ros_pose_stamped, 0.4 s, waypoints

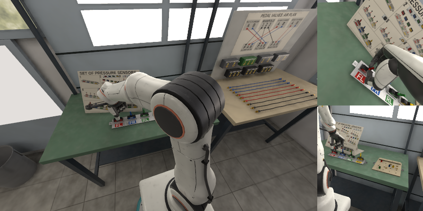R 564 246 905, -14 -3 -99, 99 8 -14, 1, tips 24 49 155, 26 81 157, 9 62 96, -14 58 85, -31 57 77. Base. Camera 19 133 1492, 68 -21 -70, -30 -95 0
pose: {position: {x: 0.5643, y: 0.2465, z: 0.9045}, orientation: {x: -0.675, y: -0.734, z: 0.057, w: 0.042}}
gripper: {position: 0.0009}
thumb: {thumb_x: 0.0242, thumb_y: 0.0493, thumb_z: 0.1548}
index: {index_x: 0.0258, index_y: 0.0810, index_z: 0.1567}
middle: {middle_x: 0.0092, middle_y: 0.0620, middle_z: 0.0955}
ring: {ring_x: -0.0144, ring_y: 0.0582, ring_z: 0.0847}
little: {little_x: -0.0309, little_y: 0.0572, little_z: 0.0767}
base: {forward: 0.0000, left: 0.0000, turn_left: 0.000}

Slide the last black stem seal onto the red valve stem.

pose: {position: {x: 0.5648, y: 0.2465, z: 0.9046}, orientation: {x: -0.675, y: -0.734, z: 0.057, w: 0.041}}
gripper: {position: 0.0098}
thumb: {thumb_x: 0.0242, thumb_y: 0.0436, thumb_z: 0.1548}
index: {index_x: 0.0248, index_y: 0.0882, index_z: 0.1567}
middle: {middle_x: 0.0091, middle_y: 0.0610, middle_z: 0.0995}
ring: {ring_x: -0.0144, ring_y: 0.0582, ring_z: 0.0877}
little: {little_x: -0.0309, little_y: 0.0572, little_z: 0.0787}
base: {forward: 0.0000, left: 0.0001, turn_left: 0.000}
